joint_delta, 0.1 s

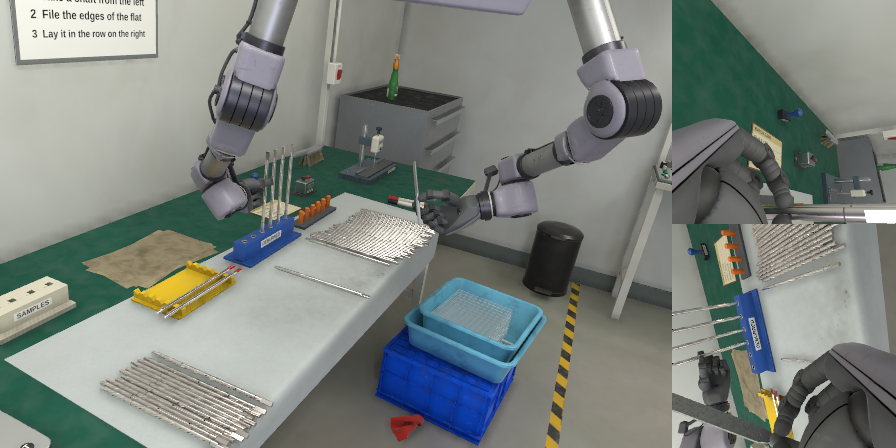R joints -43 10 101 94 -60 32, 124 -80 252, 6 97 23, 51 17 -84, 0, tips 16 34 109, 21 52 110, 5 45 62, -12 43 55, -28 40 51. L joints -7 15 58 137 -43 -16, 403 204 194, 50 -86 12, -78 -38 50, 0, tips 14 -37 108, 21 -53 109, 5 -45 63, -12 -43 55, -28 -40 51. Torso joints 739. Base. Camera -938 417 646, 89 -27 -38, -24 -96 11

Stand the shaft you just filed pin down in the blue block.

R500500499500500499500t503514493i499489493m500500500r500500500l500500500 L503500494499498498500t504491497i499511491m500501501r500500500l500500500 B500500500
